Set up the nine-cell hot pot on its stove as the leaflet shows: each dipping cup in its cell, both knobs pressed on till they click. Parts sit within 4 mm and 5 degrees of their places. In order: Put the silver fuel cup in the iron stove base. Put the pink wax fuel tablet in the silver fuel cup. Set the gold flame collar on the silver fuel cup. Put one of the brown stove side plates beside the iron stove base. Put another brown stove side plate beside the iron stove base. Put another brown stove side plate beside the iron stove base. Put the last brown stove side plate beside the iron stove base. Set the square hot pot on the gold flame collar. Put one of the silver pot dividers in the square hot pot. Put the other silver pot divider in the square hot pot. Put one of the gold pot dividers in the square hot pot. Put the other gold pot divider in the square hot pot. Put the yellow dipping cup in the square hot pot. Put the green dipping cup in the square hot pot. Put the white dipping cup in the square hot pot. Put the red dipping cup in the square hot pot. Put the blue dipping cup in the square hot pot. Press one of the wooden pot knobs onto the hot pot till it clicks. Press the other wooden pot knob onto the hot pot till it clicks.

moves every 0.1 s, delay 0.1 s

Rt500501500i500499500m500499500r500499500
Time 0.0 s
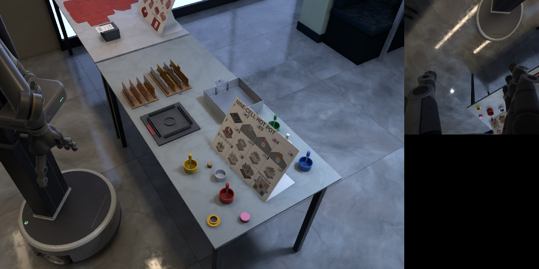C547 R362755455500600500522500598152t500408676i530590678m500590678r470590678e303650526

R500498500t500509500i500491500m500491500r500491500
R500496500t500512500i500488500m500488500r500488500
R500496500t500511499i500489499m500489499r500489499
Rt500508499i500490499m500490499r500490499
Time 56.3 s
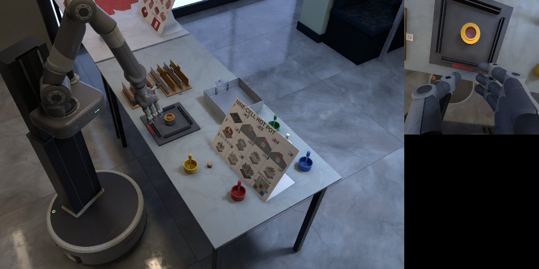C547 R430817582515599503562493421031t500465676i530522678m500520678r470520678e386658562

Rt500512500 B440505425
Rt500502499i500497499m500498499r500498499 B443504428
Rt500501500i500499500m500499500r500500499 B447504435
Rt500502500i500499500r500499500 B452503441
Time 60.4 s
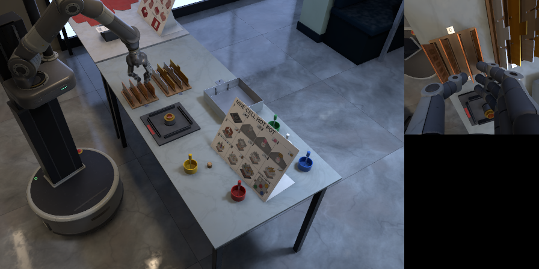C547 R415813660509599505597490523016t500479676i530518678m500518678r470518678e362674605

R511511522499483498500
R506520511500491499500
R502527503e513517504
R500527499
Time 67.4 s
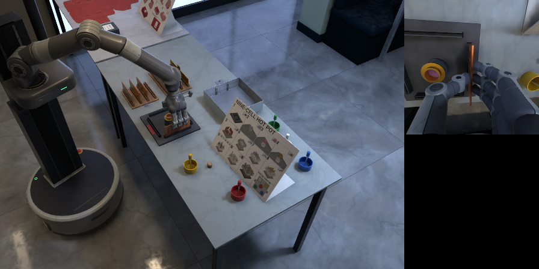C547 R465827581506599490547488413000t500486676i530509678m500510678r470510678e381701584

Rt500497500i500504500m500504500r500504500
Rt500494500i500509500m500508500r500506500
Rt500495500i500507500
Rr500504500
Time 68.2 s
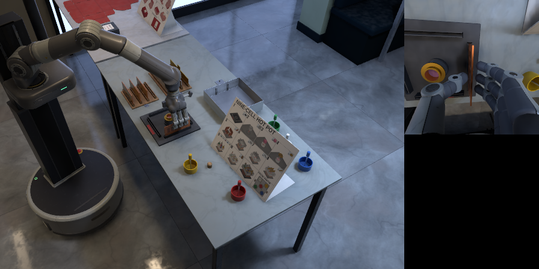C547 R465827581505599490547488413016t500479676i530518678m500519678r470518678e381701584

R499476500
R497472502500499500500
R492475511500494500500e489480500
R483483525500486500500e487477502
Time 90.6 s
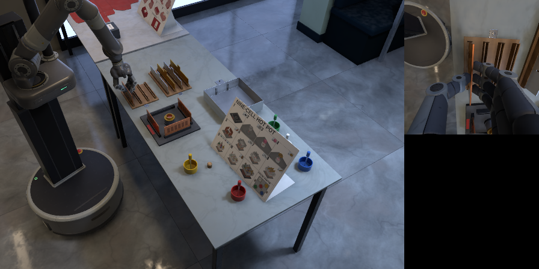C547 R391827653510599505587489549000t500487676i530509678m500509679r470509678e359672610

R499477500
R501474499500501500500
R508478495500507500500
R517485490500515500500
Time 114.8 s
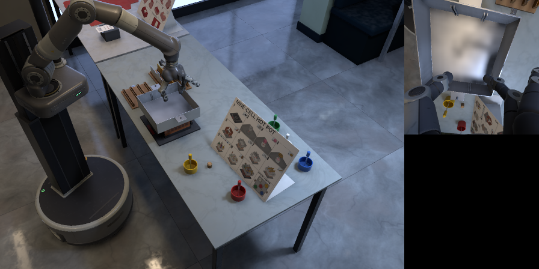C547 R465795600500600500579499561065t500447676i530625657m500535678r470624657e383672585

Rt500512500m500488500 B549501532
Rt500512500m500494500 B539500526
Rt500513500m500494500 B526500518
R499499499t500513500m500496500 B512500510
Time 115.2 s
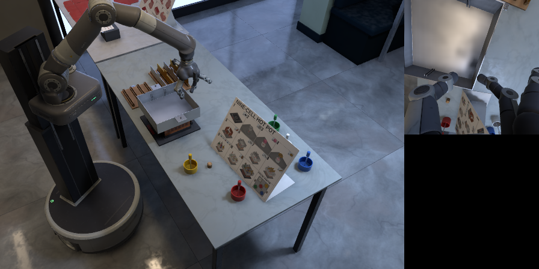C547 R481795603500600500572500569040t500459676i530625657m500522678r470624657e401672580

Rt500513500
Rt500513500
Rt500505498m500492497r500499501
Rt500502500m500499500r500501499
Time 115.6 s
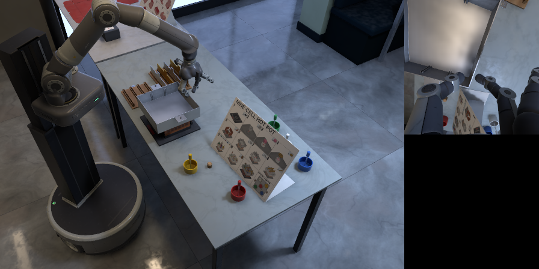C547 R483795604500600500572500570021t500474676i530625657m500518678r470624657e404672579

Rt500505498m500495498r500501500
Rt500514495i500497503m500484493r500495504
Rt500504500i500500499m500503501r500499500
R500500500t500499502i500501499r500501499
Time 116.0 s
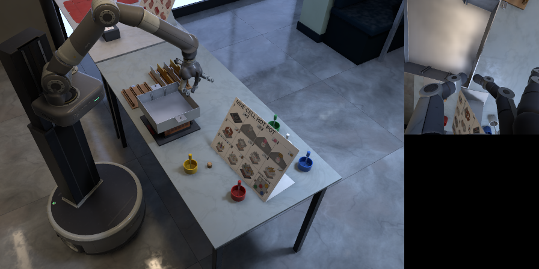C547 R483795604500600500571500570006t500480674i530624658m500510675r470624658e404672580

Rt500496502i500502498r500505496
Rt500498501
R500501507r500504496
R501502518500501500500r500502498
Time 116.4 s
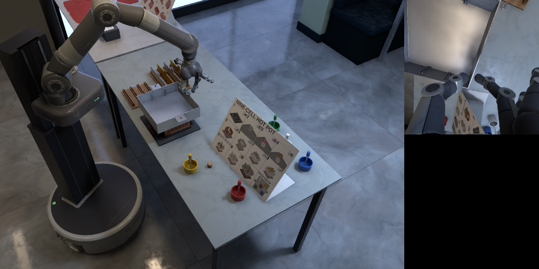C547 R483795605500600500571500570013t500480675i530625657m500517678r470623659e404672580

R502505535501503499500
R503507550501504499500
R501508558501504499500
R499508562501504498500
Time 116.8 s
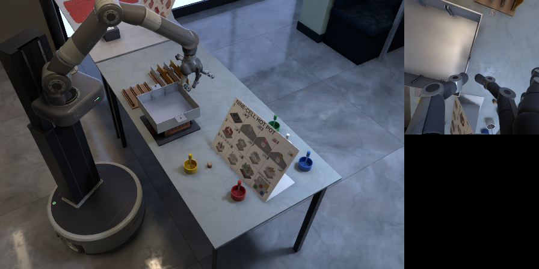C547 R484797619501600501574499567014t500480676i530625657m500517678r470624657e406675586

R496509562502505498500
R494509562502505498500
R490509561502505498500
R485509561501504498500
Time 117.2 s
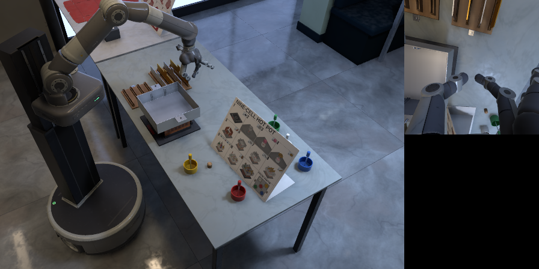C547 R483801646503600503579496562014t500480676i530625657m500517678r470625657e407682600

R479508559501504498500
R474508556502505497500
R468509553502505497500
R463509550502504498500
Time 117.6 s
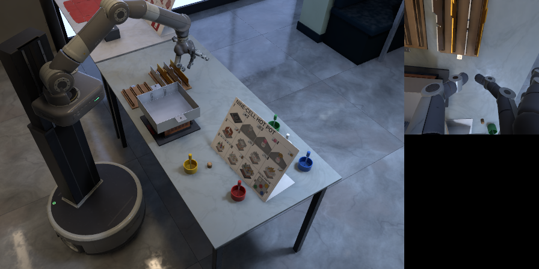C547 R475805672506600504583493556014t500480676i530625657m500517678r470625657e403688614

R462510547502504498500
R463512543501504499500
R471517533501503499500
R483521521501502499500
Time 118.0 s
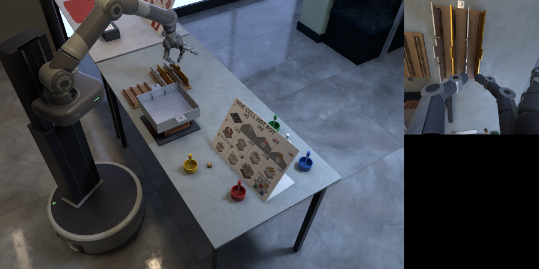C547 R459809693509599505586490550014t500480676i530625657m500517678r470625657e396691626

R493522509
R498522503
R500515500
R500506499
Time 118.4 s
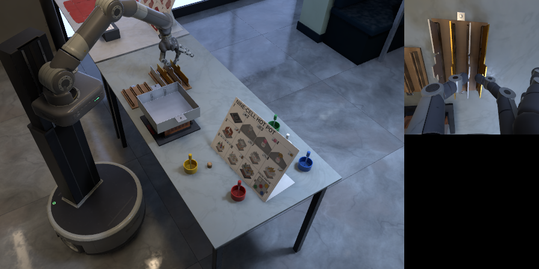C547 R454819699510599505587489548014t500480676i530625657m500517678r470625657e395696631

R500500499
hold
hold
R500504499
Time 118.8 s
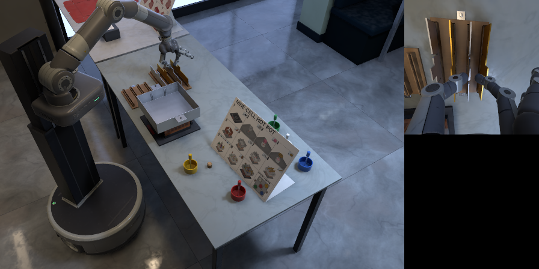C547 R454821699510599505587489548014t500480676i530625657m500517678r470625657e395697631

R499510499
R499515499
R500515500
R500510500
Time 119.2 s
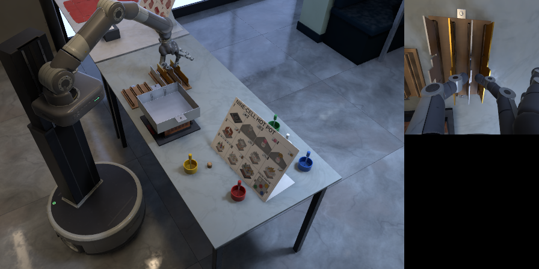C547 R453825699510599505587489548014t500480676i530625657m500517678r470625657e396699632

hold
hold
hold
Rt500501500m500498500
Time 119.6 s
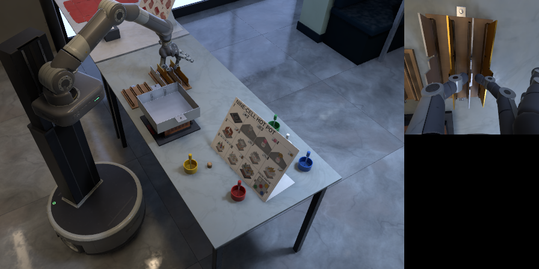C547 R454827699510599505587489548014t500480676i530625657m500517678r470625657e396701632

Rt500504500m500495500
hold
Rt500504500m500495500
Rt500504500m500495500
Rt500504500m500495500
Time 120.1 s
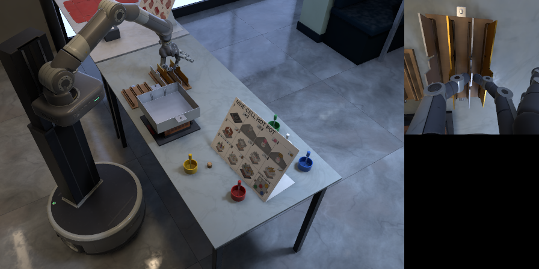C547 R454827699510599505587489548005t500484676i530625657m500512678r470625657e396701632

Rt500504500m500495500
Rt500501500m500498499
Rt500504498i500497503m500492496r500497503
Rt500508496i500493506m500485493r500493506
Rt500511495i500493506m500483491r500493506
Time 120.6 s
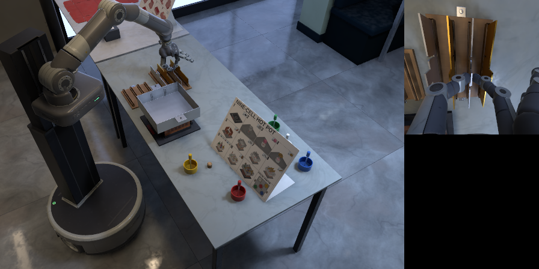C547 R454827699510599505587489548000t500486676i530624657m500509678r470624657e396701632

Ri500492506r500492506
R500493500i500492506m500483492r500492506
R500484500i500492506r500492506
R500474500i500492505r500492505
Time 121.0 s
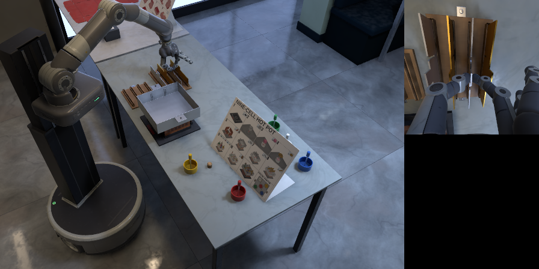C547 R454826699510599505587489548000t500487675i530615665m500508677r470615665e396700632

R500466499i500492505r500492505
R500455499i500492505r500493504
R500445499i500492505r500492504
R502443491
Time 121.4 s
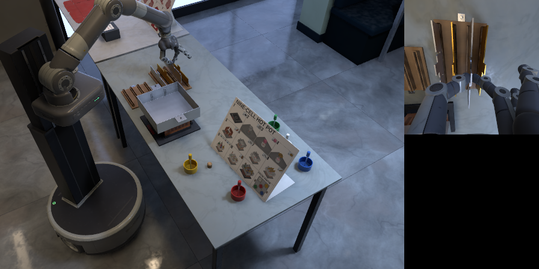C547 R454812699510599506587488548000t500487675i530605671m500508678r470605671e393692629

R505447479r500494503e489471481
R510458463r500494503
R514469451
R516481444
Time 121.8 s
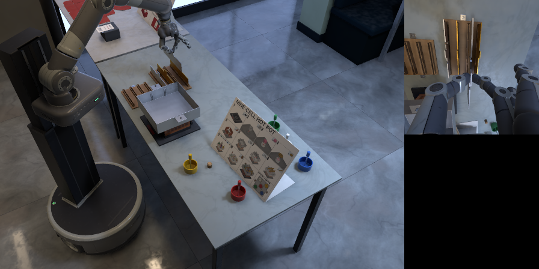C547 R456789690510599506587488548000t500487675i530600675m500508678r470597675e388679620

R517489441
R514494439
R510495438
R503495438
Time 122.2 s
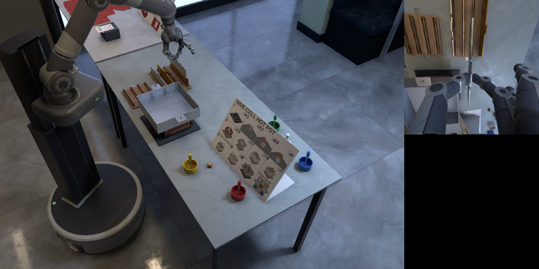C547 R463784664510599506587488548000t500487675i530599675m500508678r470595676e388668605

R497495438
R491495439
R486495440
R480495441
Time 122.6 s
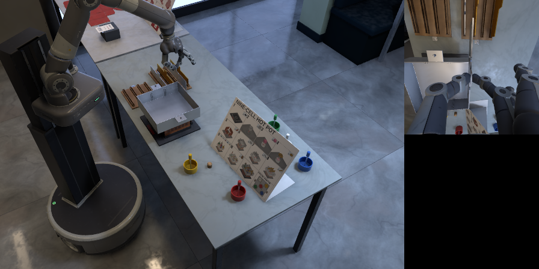C547 R462782637510599506587488548000t500487675i530599675m500508678r470595676e383660591

R475495443499500501500
R473496444
R474499446
R478504455
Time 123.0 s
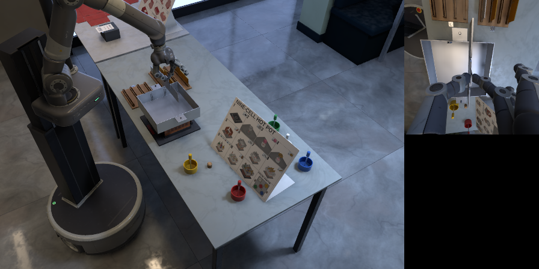C547 R452780612510599506587488548000t500487675i530599675m500508678r470595676e371652578

R483509467
R491515481
R497519493
R500515499
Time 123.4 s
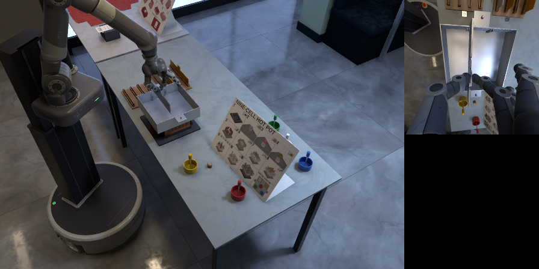C547 R444784597510599506587489548000t500487675i530599675m500508678r470595677e366650573

hold
hold
hold
R501500501
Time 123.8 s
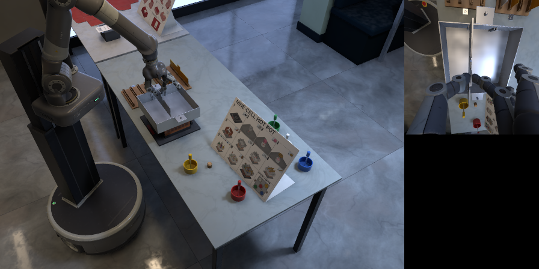C547 R444788596509599505587489548000t500487675i530599675m500508678r470595677e368651574

R501501502
R500504501
R499506500
R500507500
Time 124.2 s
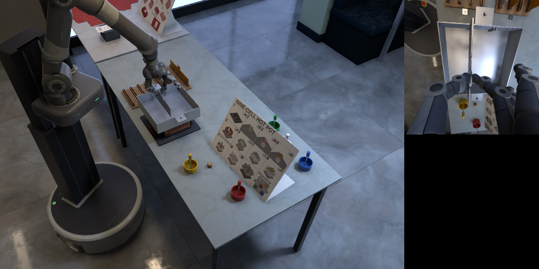C547 R444788597509599505587489549000t500487675i530599675m500508678r470595677e369651574

R500507500
hold
hold
hold
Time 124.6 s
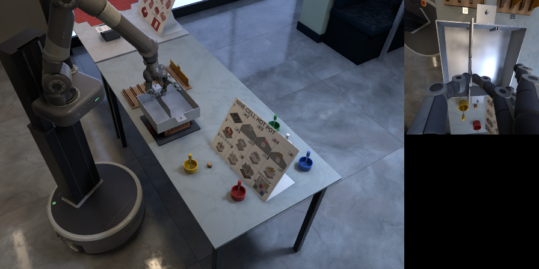C547 R444791597509599505587490549000t500487675i530599675m500508678r470595677e371652575

Rt500511495m500484493
R500500500
hold
R500501500500499500500
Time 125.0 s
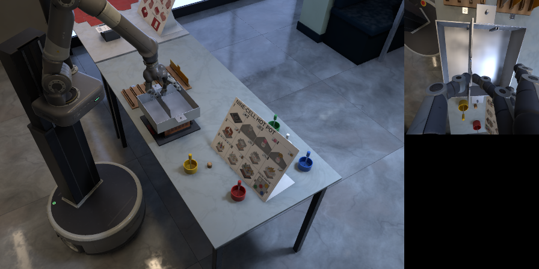C547 R444791597509599505587489548000t500487675i530599675m500508678r470595677e371652575

R500501500
R500502499
R500502499
R499502500
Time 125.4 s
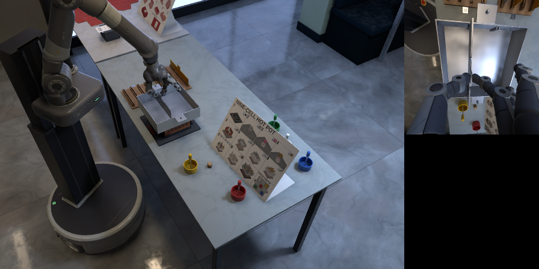C547 R444792597509599505586489549000t500487675i530599675m500508678r470595677e372652575

R500502500
R500503500
hold
hold
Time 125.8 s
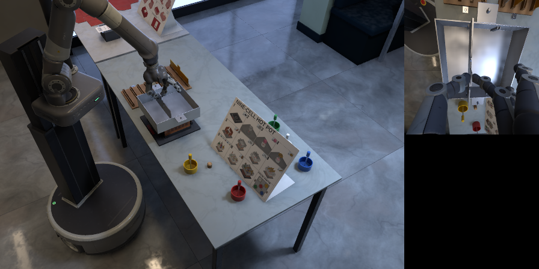C547 R444793597509599505586489549000t500487675i530599675m500508678r470595677e373652575

hold
R499495500
R500491500
R500493500
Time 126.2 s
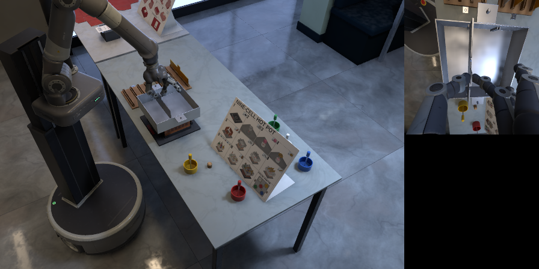C547 R444792597509599505586489549000t500487675i530599675m500508678r470595677e372652575

hold
hold
R500500500499500499500
hold
